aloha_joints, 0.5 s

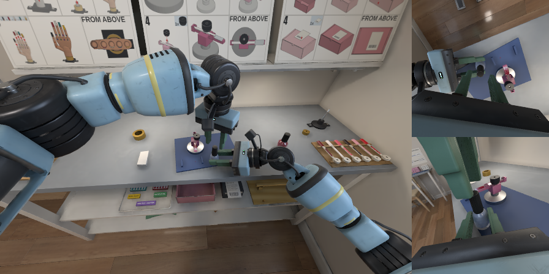R joints 65 32 -38 104 -91 47 -44, 545 -39 812, 27 92 -30, 96 -28 1, 31. L joints 132 3 -91 73 -82 92 -142, 545 -40 889, 0 0 -100, 53 85 0, 38. Torso joints 303. Base. Head -1 43. Camera 228 -2 1209, 73 -2 -68, -3 -100 0
[2.295, 0.050, -1.585, 1.267, -1.437, 1.601, -2.481, 0.34, 1.138, 0.563, -0.666, 1.818, -1.588, 0.822, -0.767, 0.29, 0.303, 0.000, 0.000, 0.000, -0.026, 0.752]

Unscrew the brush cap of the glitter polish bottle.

[2.272, 0.048, -1.598, 1.265, -1.454, 1.581, -2.483, 0.34, 1.136, 0.563, -0.670, 1.811, -1.593, 0.826, -0.762, 0.18, 0.303, 0.000, 0.000, 0.000, -0.027, 0.749]
